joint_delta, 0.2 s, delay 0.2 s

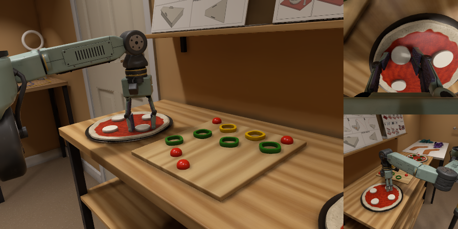R joints -100 96 83 96 83 96 118, 553 411 28, 0 0 -100, -91 42 0, 56. Torso joints 618. Base. Camera 344 -388 300, 35 89 -29, 92 -38 -8

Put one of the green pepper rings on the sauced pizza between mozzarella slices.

R503514485503484512490500 B500500500
